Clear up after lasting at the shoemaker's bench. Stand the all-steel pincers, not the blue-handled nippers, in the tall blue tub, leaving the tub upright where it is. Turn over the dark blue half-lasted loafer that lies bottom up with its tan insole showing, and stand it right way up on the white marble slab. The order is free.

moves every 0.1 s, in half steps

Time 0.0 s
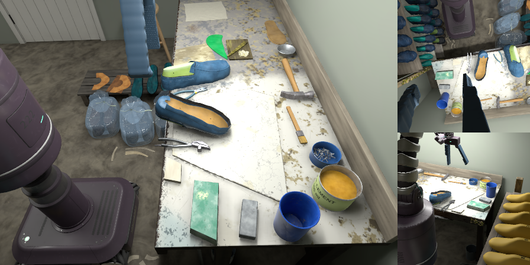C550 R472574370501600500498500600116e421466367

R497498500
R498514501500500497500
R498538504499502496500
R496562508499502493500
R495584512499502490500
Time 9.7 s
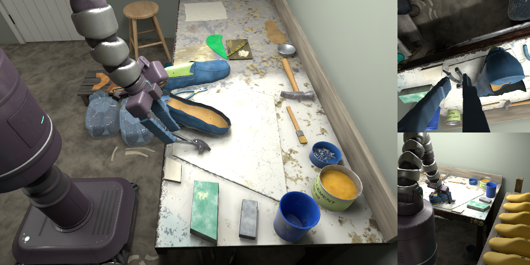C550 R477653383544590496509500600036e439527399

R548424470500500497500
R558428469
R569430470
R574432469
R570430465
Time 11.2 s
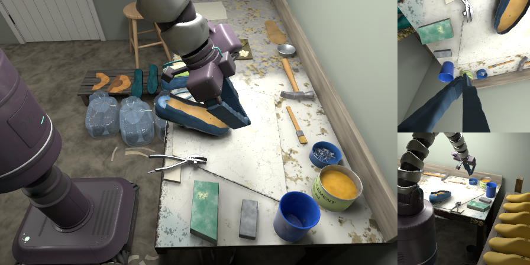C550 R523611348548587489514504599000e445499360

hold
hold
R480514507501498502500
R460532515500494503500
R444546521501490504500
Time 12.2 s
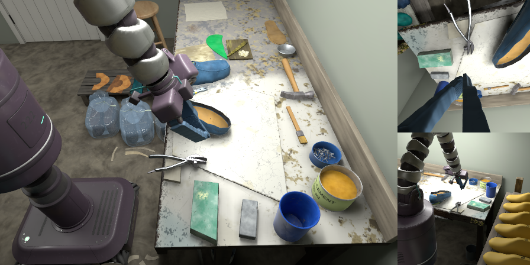C550 R498634357544590495501506600000e442507365

R430562528504490507500
R426562531505490509540
R428560532505490509540
R425560532506490508540
R423560533509492508540
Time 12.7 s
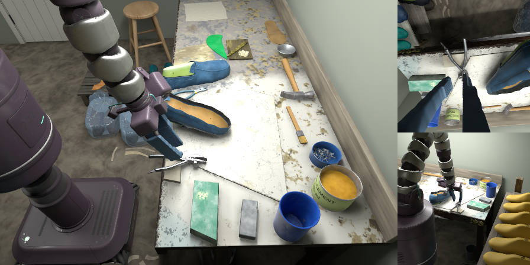C550 R478652365538592501491502600043e443519369

R431554533509492508540
R435548526508492506536
R446540520507494505500
R465524511
R485508507
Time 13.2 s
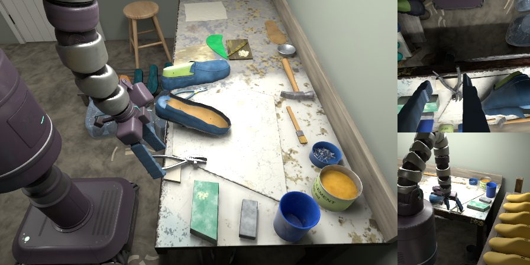C550 R465663370534594507487497599088e443531371

R493502504
hold
hold
hold
R506508498498500501497
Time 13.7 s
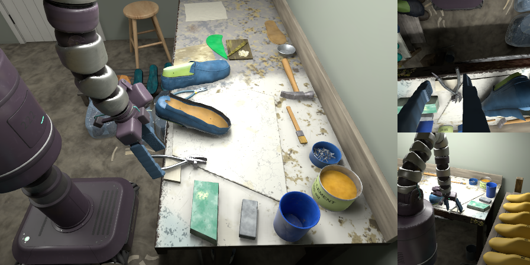C550 R465664371534594507487497599088e443531371

R512518498496500498500
R514520498496502495496
R513518500496502495475
R507510496
R502500493499500498466
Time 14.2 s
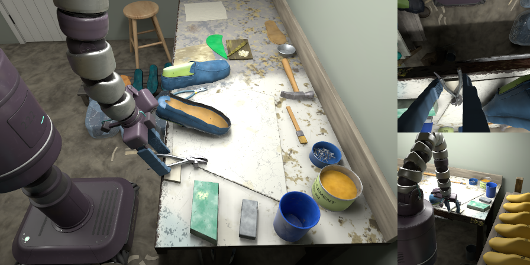C550 R468669370535593505487499599057e445537374

R499496490
R499496490
hold
hold
R497498500500500500490
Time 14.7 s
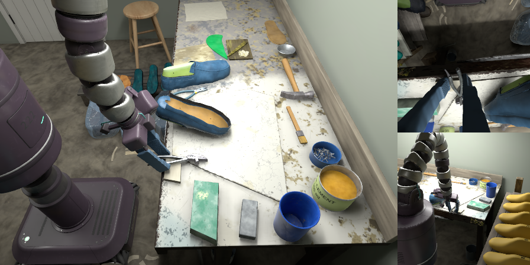C550 R468668368536593505487500599038e445537373

hold
hold
hold
hold
R498498501500500500490
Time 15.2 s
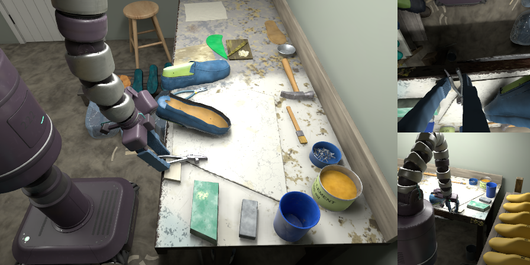C550 R468669368536593505488500599037e445537373

hold
hold
hold
hold
hold
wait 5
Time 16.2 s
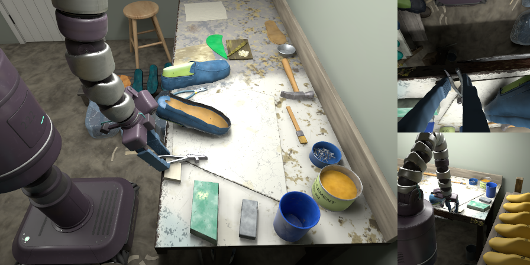C550 R468669368536593504488500599037e445537373

hold
hold
hold
hold
hold
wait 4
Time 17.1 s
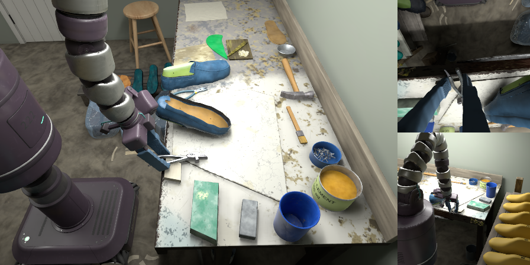C550 R468669368536593505488500599037e445537373

hold
hold
hold
hold
hold
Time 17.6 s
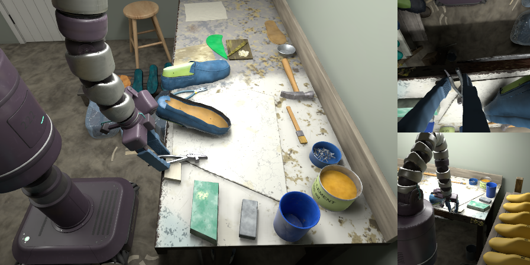C550 R468669368536593505488500599037e445537373

hold
hold
hold
hold
R500494500
R500484500
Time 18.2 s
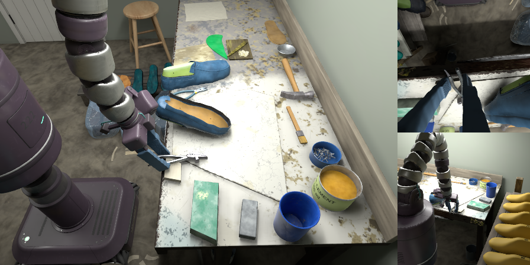C550 R468668368535593505488500599037e445537373

R502472499
R506458498
R510446499500500497500
R517440499
R529436497499500496500
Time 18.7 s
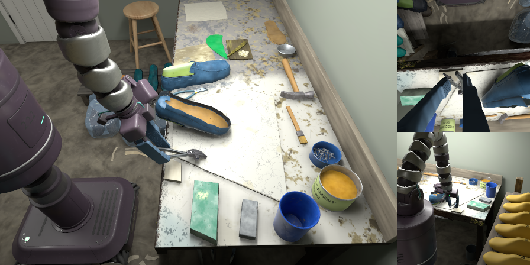C550 R470657368536593504488500599036e442525371

R539436496e487444466
R544438497502500496500e492450465
R548442498503498495500e492458475
R554446502500500494500e496464483
R555450500499500496500e501470486
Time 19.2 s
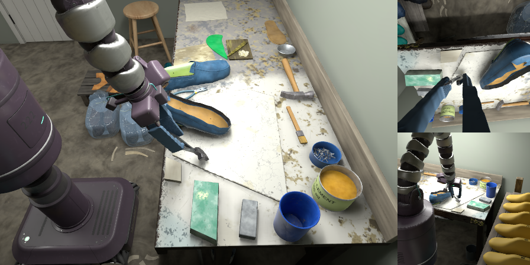C550 R482642367538592505488500599036e440511364

R556448498500500494500
R547448487
R539448481
R527458482
R512472490
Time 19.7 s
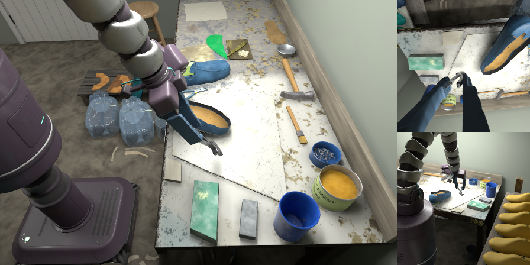C550 R494630364539592505488499599036e439504356

R506486495
R502492499
hold
R499494498499500498500
R499496498
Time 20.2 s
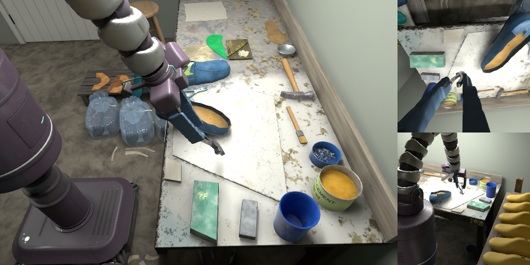C550 R495628363540592505488500599036e438503356

R500496500500500497506
R507492496500502494500
R514490491499504493500
R520490486499508490500
R523490483500508487500
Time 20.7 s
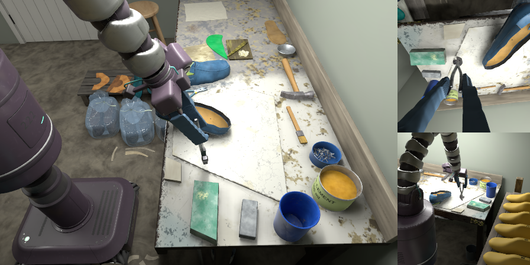C550 R499628361544590504491500600036e439503357

R524488482500508487500
R523488481501508489500
R518490484501508492500
R512490490499506493500
R505492496
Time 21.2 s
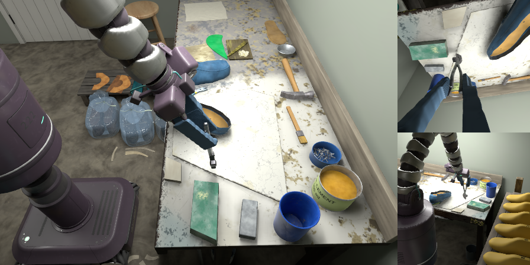C550 R505626357553585501498500600036e440505358

hold
hold
R498494501
hold
R498494501
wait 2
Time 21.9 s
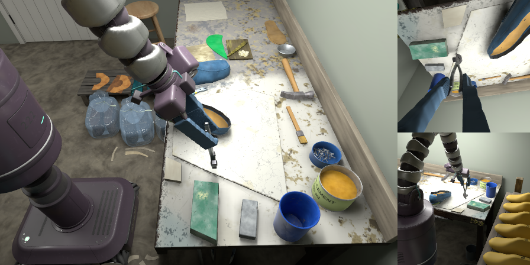C550 R505626357553585501498500600036e440505358

R513480497499502498492
R533464490496504498500
R554448483493508498500
R569436476492512496500
R574432469492514496500
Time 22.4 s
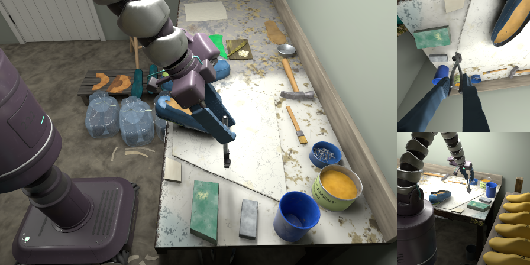C550 R518615352552585494505504600036e442500360

R576430462493514495500
R572438452496516495500
R568446445499518496500
R569458436500518494500
R570466431502516496500
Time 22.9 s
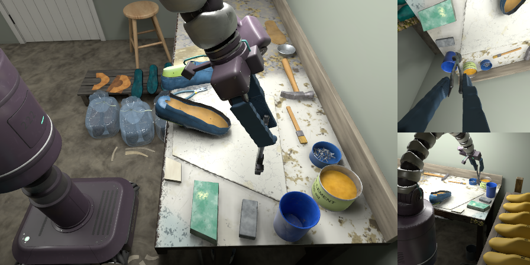C550 R536602337549586486520504598036e449500355

R571474426503514495500
R569486423500512494500
R563494429498510494500e545548475
R562500437498508494500e545554467
R549506453502502496500e536560465
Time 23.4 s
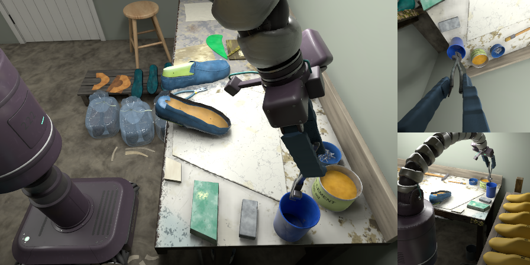C550 R554601319547587485528502596036e461513347

R536502475503500495500e522548473
R521496482
R505498493
hold
hold
hold
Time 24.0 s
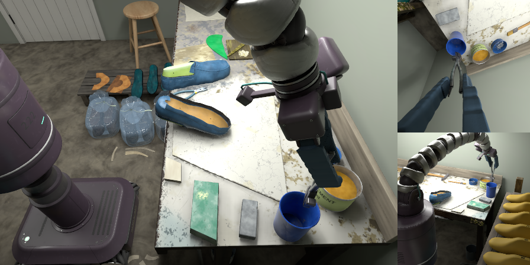C550 R558602316550586485528500596036e464520343

R497496503
hold
hold
hold
R498512501500500500490
R500530503
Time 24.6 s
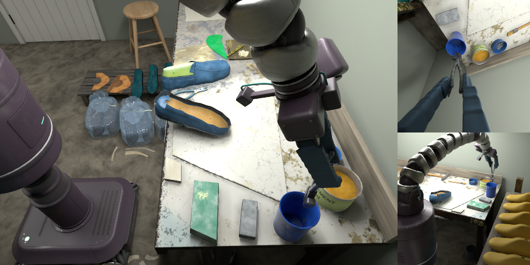C550 R558603316549586486528500596036e464521343

R500550503
R498558504
R497564503
R496566501
R496566501
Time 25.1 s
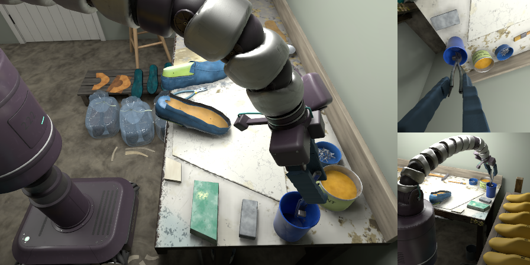C550 R558621317549586486528500596036e466532343

R497558500
R496542501
R494530502
R494518502
R497510503500500500524
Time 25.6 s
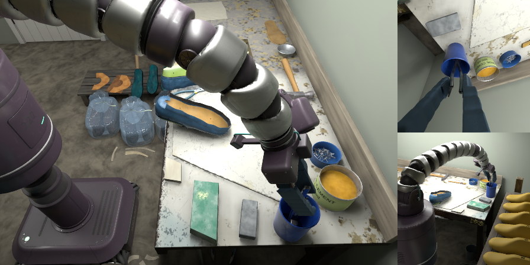C550 R558634317550586486528500596036e467540343

R498502504
R498500507500500500540
R502498514
R504498517
R503498513
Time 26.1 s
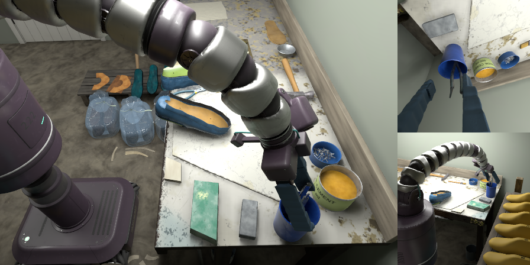C550 R558635320550586486528499596080e468541344

hold
hold
hold
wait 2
R497494500
hold
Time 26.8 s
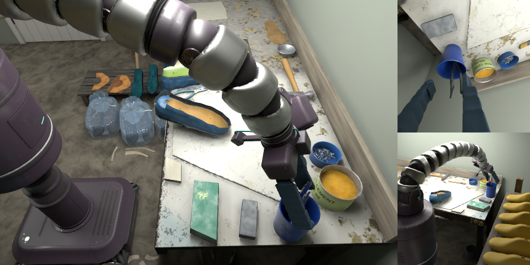C550 R558635320550586486528499596080e468541345

hold
hold
R495476504500500500505
R489452509500500500511
R483430520
R477426532498500501505
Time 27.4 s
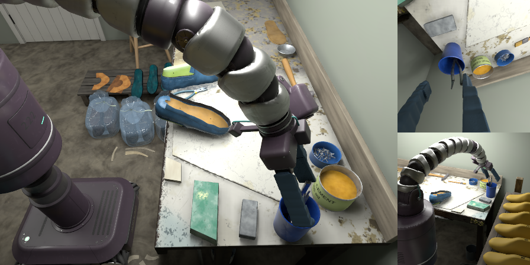C550 R557627322551585486528499596091e466532346

R468446556497496500500
R461476580499494498500
R453496593499494498500
R449504595499494496500
R447506592501496492500
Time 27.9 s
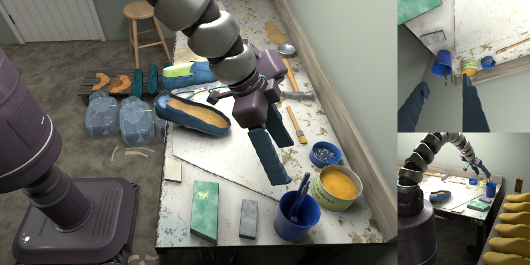C550 R546620342556582486524501597095e458516360

R442510589504498489500
R442508583505500488500
R439512583505500488500
R439512580504500486500
R435512581504502483508
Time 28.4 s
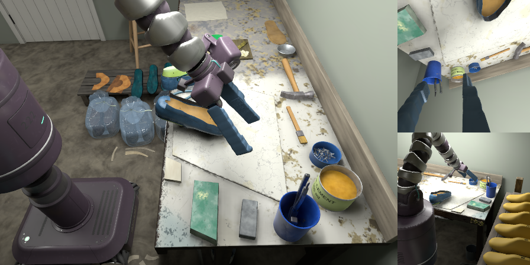C550 R530623365567574488523495597095e446517386

R430514578504502481500
R427514575503504479516
R429514571502506477500
R429512571499504474505
R429512571497504471500
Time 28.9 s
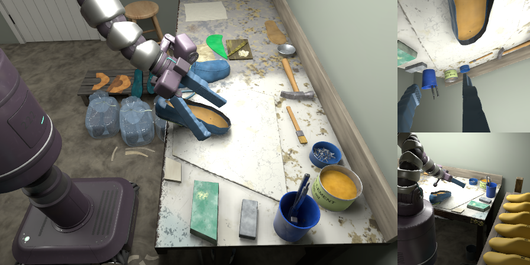C550 R511628385580558489523487596116e425534420

R429512571495504470500e406600618
R426514568494502468500e412600603
R423516567491500468500e413602595
R425516563491496468500
R430514559488494468500
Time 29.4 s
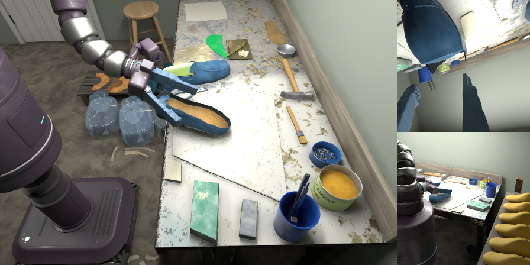C550 R491632405594532487518485597116e401561447

R437514553487492469500
R444514548488492471500
R456510535492492478500
R473506518494494487500
R488500510
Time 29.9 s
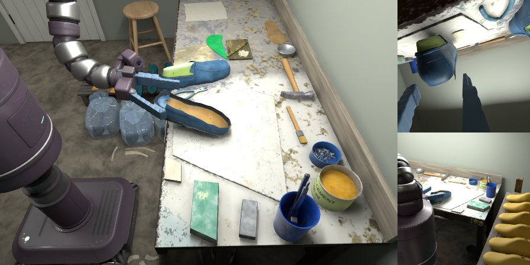C550 R479635416599509491510491599116e390581456

hold
hold
hold
hold
R497498497
R496500495
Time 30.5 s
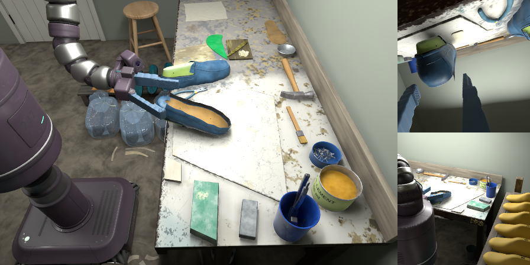C550 R478635416599509491509491599116e389582456

hold
hold
R507516496
R513538494
R519550492500498500500
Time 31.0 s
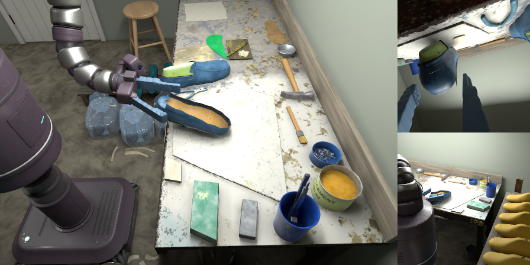C550 R480640415599509491510491599116e393586454

R520552493500496500500
R522552492
R525540492
R525526492
R518518493501496502469
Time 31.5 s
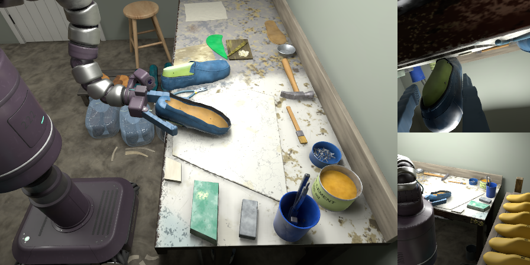C550 R486653414599508491510491599116e406595445

R509508492
R502500493498498501460
R498496491498498501460
R498498491500498500467
hold
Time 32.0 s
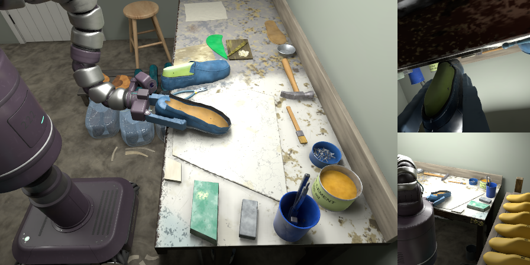C550 R488654412599509493508492599075e409596442

R499498496
R499498496500502500490
R500498497500502500490
R499498498500500500490
hold
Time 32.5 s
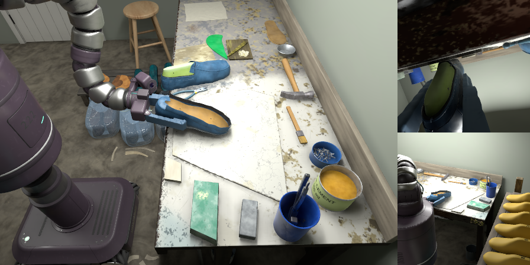C550 R488654412599509493508492599075e409596442

hold
hold
hold
R492474496501500502500
R486452496501500504500
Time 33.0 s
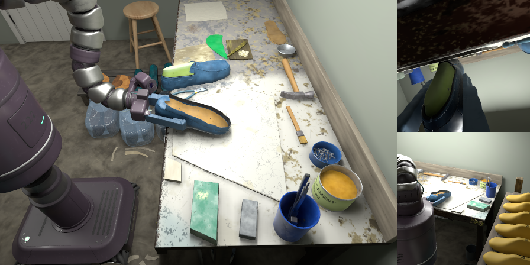C550 R487653411599510493508491599075e408594443

R489440499491500505500
R493444498483502504500
R496456495470500505500
R499468493455496506500
R502478490442492509500
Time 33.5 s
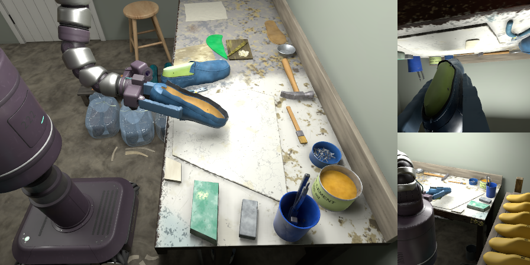C550 R485642411598517492506513599075e401581449

R504486486435490513500
R507490481432488513500
R509492479432486513500
R511496475432486513500
R512500471434488514500
